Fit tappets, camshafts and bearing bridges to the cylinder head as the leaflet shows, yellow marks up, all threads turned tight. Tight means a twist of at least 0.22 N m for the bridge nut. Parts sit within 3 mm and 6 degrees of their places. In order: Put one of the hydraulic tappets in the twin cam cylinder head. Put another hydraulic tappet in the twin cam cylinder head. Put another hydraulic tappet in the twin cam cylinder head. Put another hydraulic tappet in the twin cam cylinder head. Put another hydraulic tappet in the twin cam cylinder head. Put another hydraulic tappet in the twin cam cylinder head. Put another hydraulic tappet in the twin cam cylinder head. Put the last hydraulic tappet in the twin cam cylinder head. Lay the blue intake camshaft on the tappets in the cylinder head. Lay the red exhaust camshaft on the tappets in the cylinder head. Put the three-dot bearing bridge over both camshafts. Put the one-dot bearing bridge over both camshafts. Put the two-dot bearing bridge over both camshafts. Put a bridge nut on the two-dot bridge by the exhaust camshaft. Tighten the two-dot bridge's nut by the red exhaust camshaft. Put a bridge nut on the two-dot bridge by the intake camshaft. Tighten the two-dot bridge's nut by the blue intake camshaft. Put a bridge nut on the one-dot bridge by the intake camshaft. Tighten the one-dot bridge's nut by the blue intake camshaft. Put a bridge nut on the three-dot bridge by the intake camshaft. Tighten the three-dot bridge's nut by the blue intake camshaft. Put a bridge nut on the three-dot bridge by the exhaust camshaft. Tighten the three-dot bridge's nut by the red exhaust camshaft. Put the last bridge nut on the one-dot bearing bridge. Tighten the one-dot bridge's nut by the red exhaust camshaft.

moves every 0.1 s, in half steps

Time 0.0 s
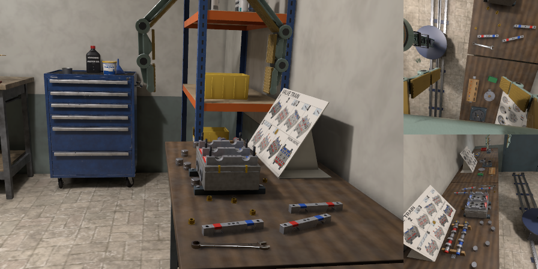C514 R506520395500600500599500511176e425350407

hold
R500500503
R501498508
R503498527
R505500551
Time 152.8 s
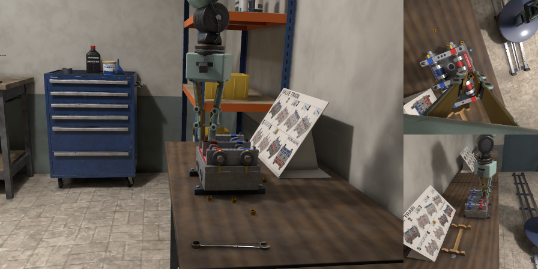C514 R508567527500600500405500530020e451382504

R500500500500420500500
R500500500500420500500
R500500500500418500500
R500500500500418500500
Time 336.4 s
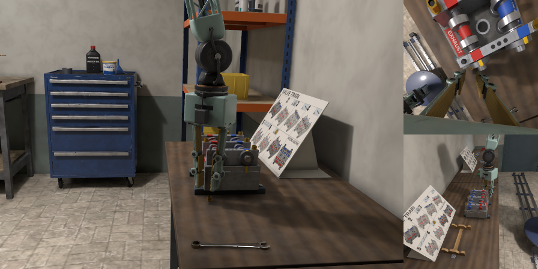C514 R509593491499600500588500453034e470397484

R502518501
R500506500
hold
R500502500
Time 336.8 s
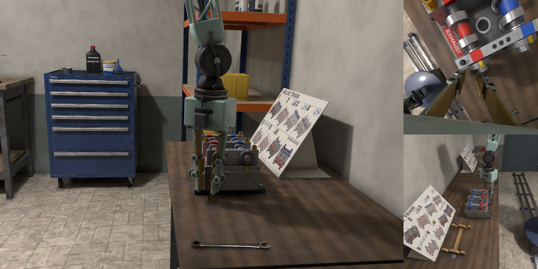C514 R509595491500600500588500453034e471399484

hold
hold
R500510503
R503520507
R503530507
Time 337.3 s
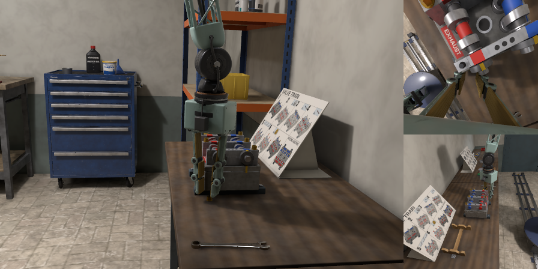C514 R510598492500600500588500453034e472401485

R502530504
R500526503
R500518500
R498508499
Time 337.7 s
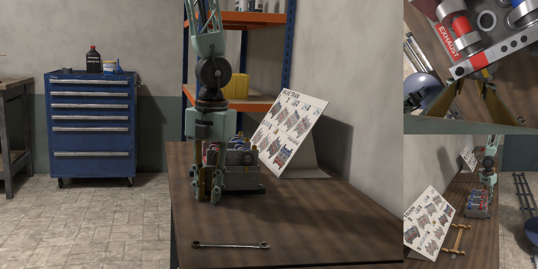C514 R510603493500600500588500453034e475405486

hold
hold
R500500500500500500466
hold
hold
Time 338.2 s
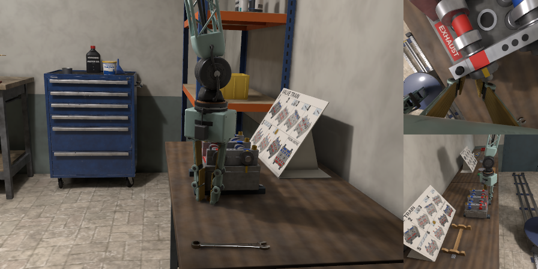C514 R510603493500600500588500453025e475406486

hold
hold
hold
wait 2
R500490500
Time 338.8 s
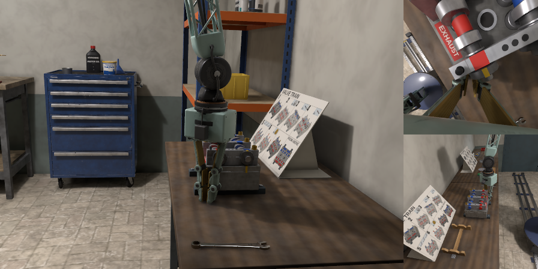C514 R510603493500600500588500453012e475406486

R500478500
R500450500
R500426500
R500406500499500502500
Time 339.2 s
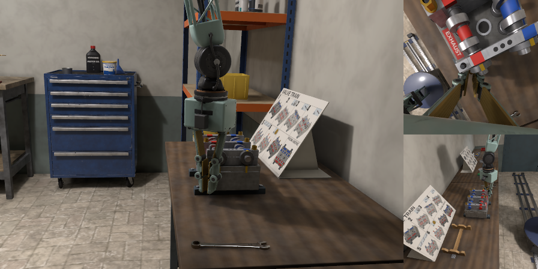C514 R510593493501600500588499453012e470398485

R502400501
R500400503499496502500
R500400503499490502500
R501410506499478502500
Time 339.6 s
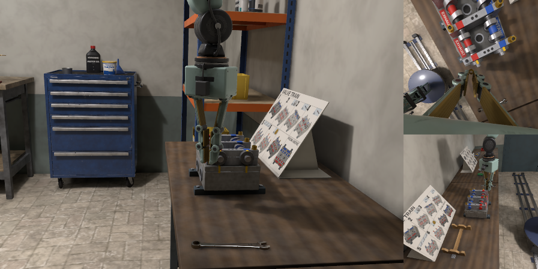C514 R510572493501600500590499456012e457382483

R501426508500462503500
R503452512500444503500
R507476515499432502500
R507494517499426502500
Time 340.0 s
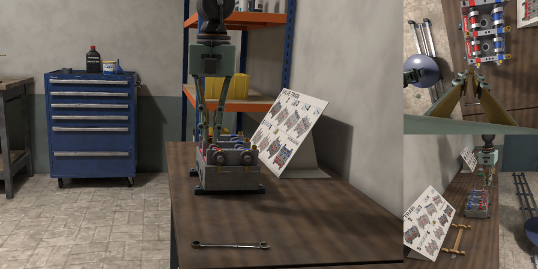C514 R510560495501600500600499492012e451375483

R505500516499424502500
R504500515500424500500
R504500515501424498500
R505500516501424498500
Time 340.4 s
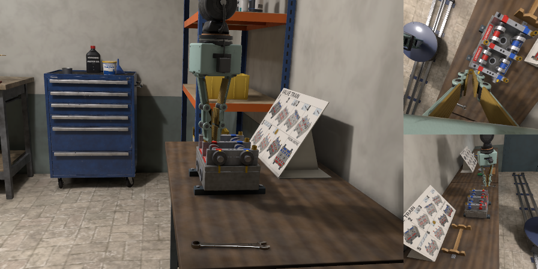C514 R511560498500600499588500547012e451375485

R505502516502424501500
R505502516502424501500
R505500516500424500500
R505498516501424498500
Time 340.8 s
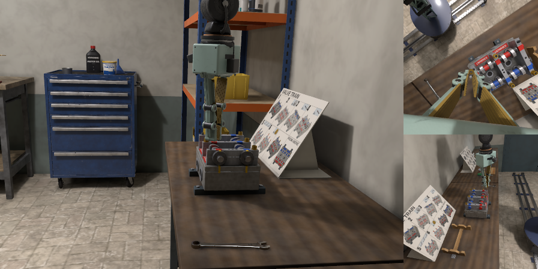C514 R513560502500600500550500587012e451376487

R504500515500428500500
R503500512500438500500
R505500511500448500500
R503500507501464498500
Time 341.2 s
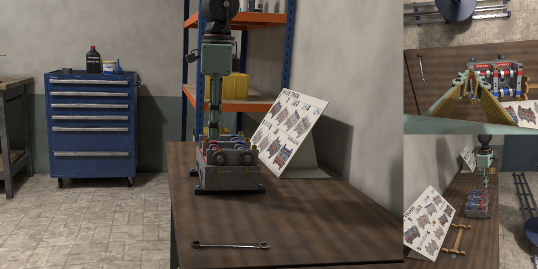C514 R513560505500600499505501600012e451377489

R502504504500478500500
R502512501500488500500
R502518501
R500516500
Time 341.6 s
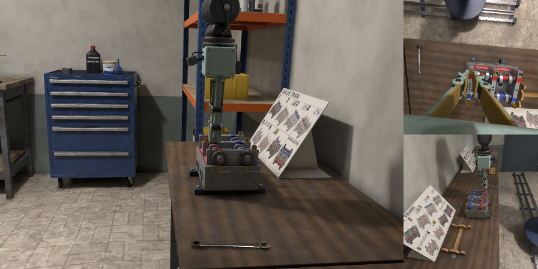C514 R514563505500600499493501600012e453378490

R500508500
R500504500
hold
hold
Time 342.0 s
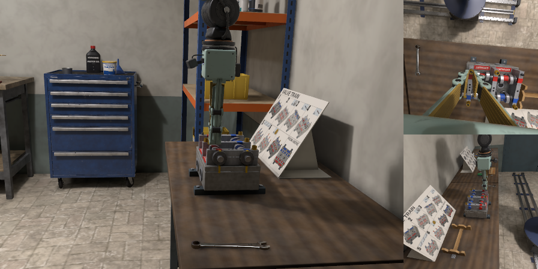C514 R514564505500600500494500600012e453379490

hold
R500504500
R501508498
R501512498
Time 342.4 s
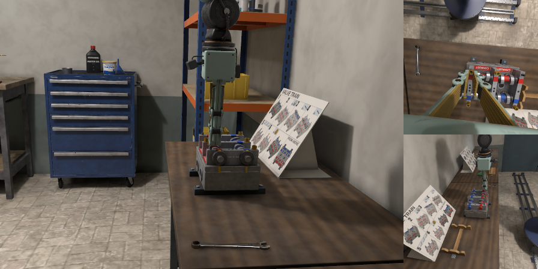C514 R514565505500600499494501600012e454380490

R500512500
R500510500
R500508500500504500500
R501504496501532498500
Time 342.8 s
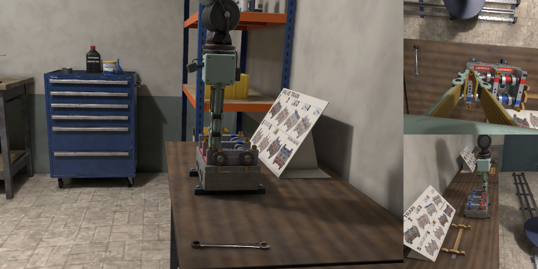C514 R514567505500600500497500600012e455381490

R500504493501562498500
R499504492500578500500
R499504492499580502500
R496504492497580500500
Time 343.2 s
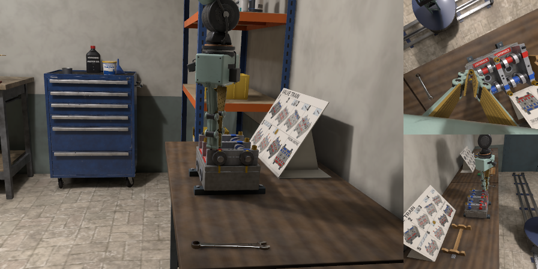C514 R514567504500600501544499590012e455381489

R496502492498580499500
R495502494498580499500
R494502495499580502500
R494502495499582502500
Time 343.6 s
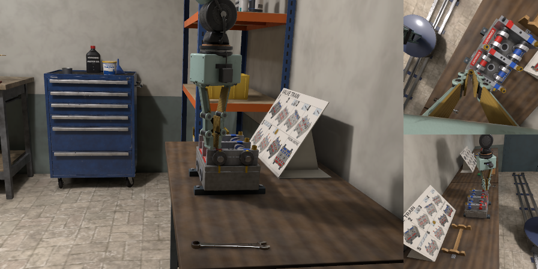C514 R512567503501600500586499550012e455380488

R492502497499582502500
R494502498500580500500
R493502500499580502500
R493502500500580500500
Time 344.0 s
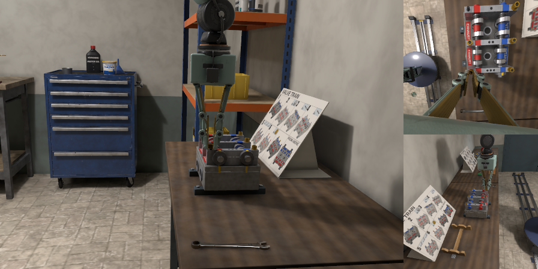C514 R511567502501600499599499486012e454380489

R494502501502580501500
R494502501502580501500
R495502504500580503500
R495502504499580502500
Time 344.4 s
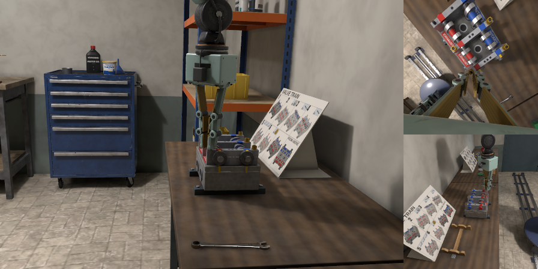C514 R509567503500600499575499433012e454379489

R496502505500580500500
R496502505500580500500
R498502506502580501500
R498502506503580500500
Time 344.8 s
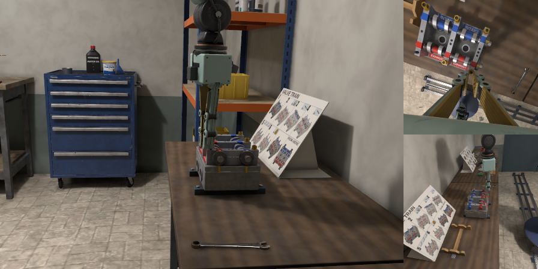C514 R508567504500600500526500403012e453379490

R500502507501580498500
R501502506500582500500
R501502506502580501500
R504502505503580500500
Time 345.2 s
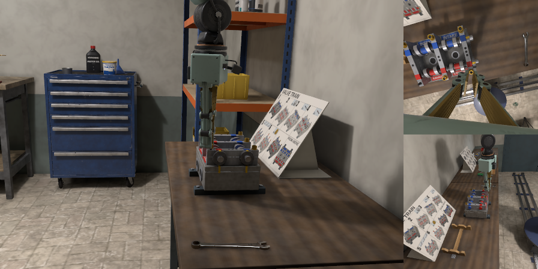C514 R508567506500600499474499403012e453379491

R504502505501580498500
R504502505500580500500
R505502504501580498500
R505502504501580498500
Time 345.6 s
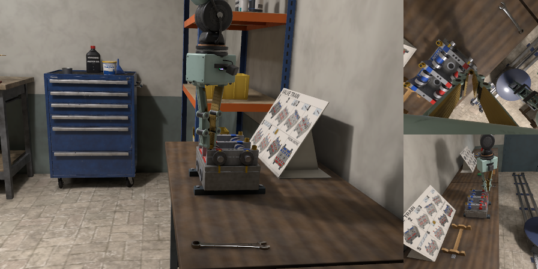C514 R509567507500600499420500440012e453380492

R506502502501580498500
R507502500501580498500
R507502500501580498500
R508502499501580498500
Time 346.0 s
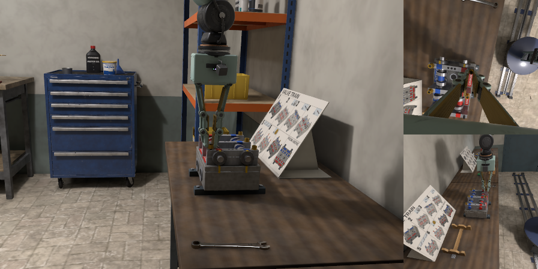C514 R511567508500600500400500495012e454380492

R507502497501580498500
R507502497501580498500
R508502496500580500500
R506502495498580499500
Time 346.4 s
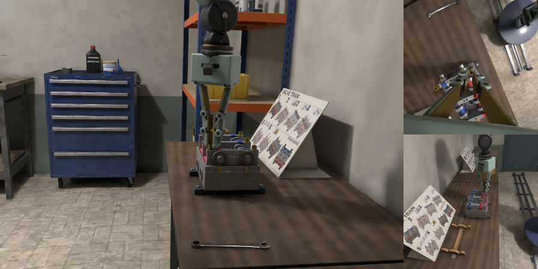C514 R513567507499600500414499551012e455381492

R506502495498578499500
R505502494500580497500
R505502494500574500500
R504502495498546499500
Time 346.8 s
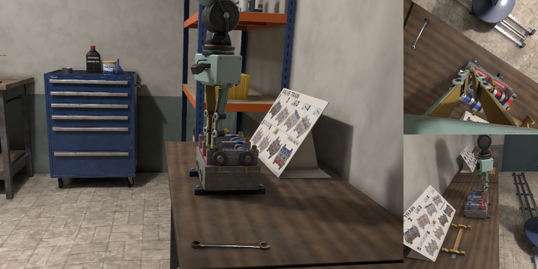C514 R514567506499600500453499588012e455381491

R501502498498518499500
hold
hold
R500502500500498500510
R500502500500498500508
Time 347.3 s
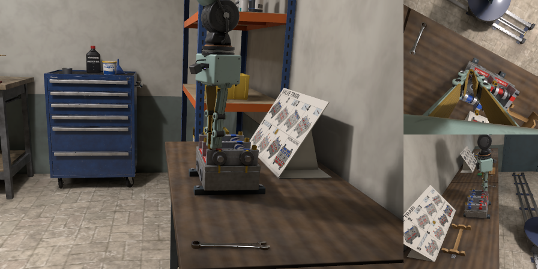C514 R514567506500600500456500590012e455381491

hold
hold
R498498499500498500500
R489498495500484500500
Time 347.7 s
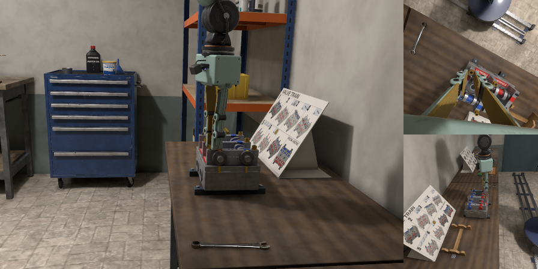C514 R514567506500600500456500590020e455381491

R484500491500468500500
R487500493500446500500
R495500496500428500500
R498500499500420500500
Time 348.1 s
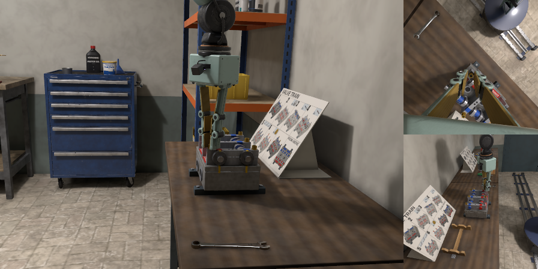C514 R511567505500600500426500567020e454380490

R500500500500418500500
R502500501500418500500
R500498500500418500500
R500500500500420500500
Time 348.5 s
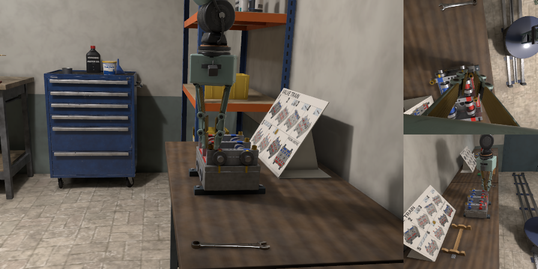C514 R511567505500600500401500513020e454380490

R500500500500420500500
R500500500499418502500
R500500500499418502500
R500500500500418500500
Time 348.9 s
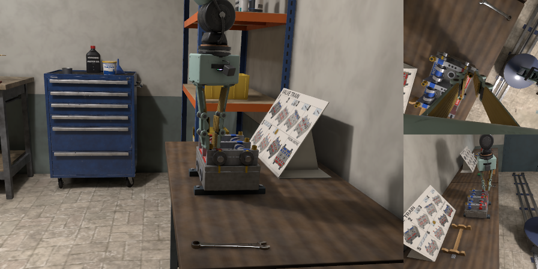C514 R511567505500600500411500454021e454380490

R500500500500420500500
R500498500500420500500
R500500500500420500500
R500500500500418500500
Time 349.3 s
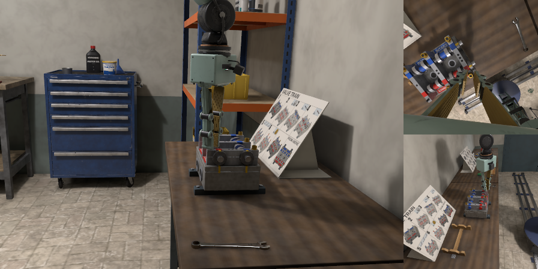C514 R511567505500600500452500412020e454380490

R500500500500418500500
R500500500500420500500
R500500500500420500500
R500500500500418500500
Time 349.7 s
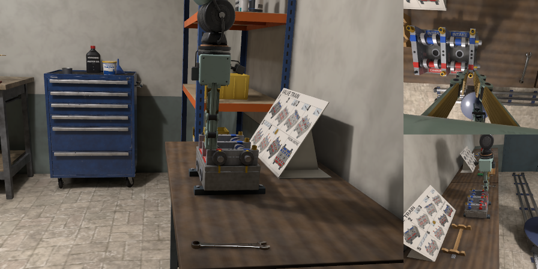C514 R511567505500600500503500400020e454380490

R500500500500418500500
R500500500500420500500
R500500500500420500500
R500500500500418500500
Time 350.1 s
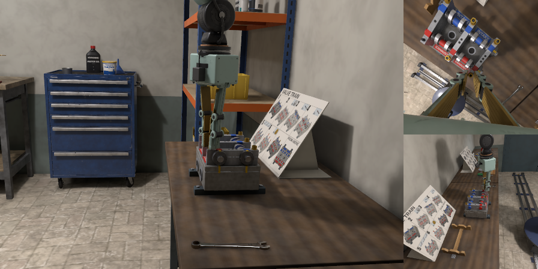C514 R511567505500600500565500424020e454380490

R500500500500418500500
R500500500500420500500
R500500500500420500500
R500500500500418500500
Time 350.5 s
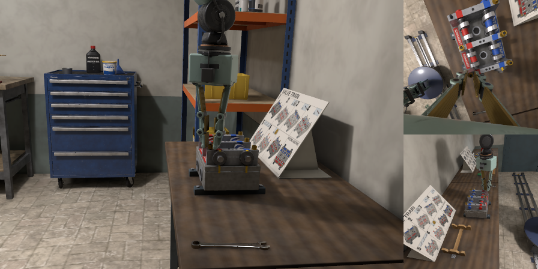C514 R511567505500600500597500475020e454380490

R500500500500418500500
R500500500500420500500
R500500500500420500500
R500498500500420500500
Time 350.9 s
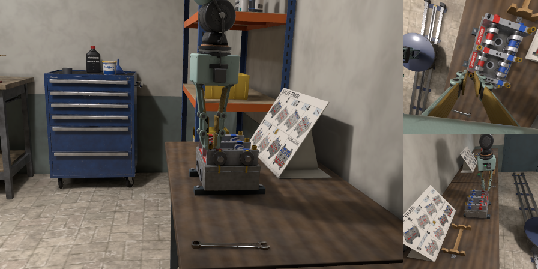C514 R511567505500600500594500534020e454380490

R500500500500418500500
R500500500500418500500
R500500500500430500500
R500500500500460500500
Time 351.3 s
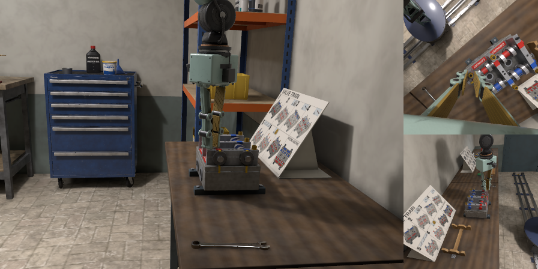C514 R511567505500600500560500580020e454380490

hold
hold
R500500500500500500480
hold
